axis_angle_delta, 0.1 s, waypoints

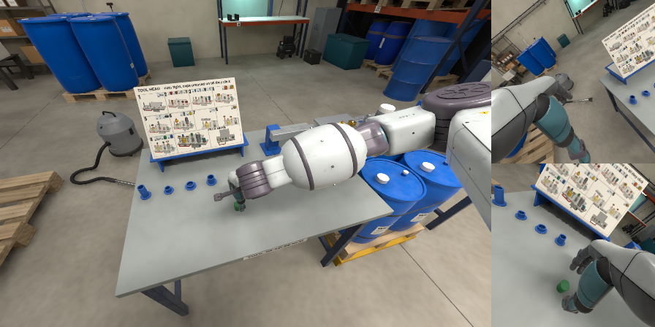R 622 -93 72, -1 0 -100, 100 3 -1, 64, tips 22 15 153, 33 100 155, 9 101 154. L 636 545 433, 0 0 -100, -100 -1 0, 119, tips 21 14 152, 30 -130 154, 6 -130 154. Base. Head -14 44. Camera 219 -19 647, 70 -18 -69, -24 -97 0

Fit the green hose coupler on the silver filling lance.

right position: -0.1 0.2 -0.4; rotation: 0.87 0.28 0.40 0.5; gripper: 6.5; thumb: -0.1 0.0 0.0; middle: 0.0 0.1 0.0
left position: 0.0 -0.1 0.0; rotation: 0.17 0.59 -0.79 0.5; thumb: 0.0 0.0 0.0
base: 0.0 0.0 0.0
head: -0.4 0.1
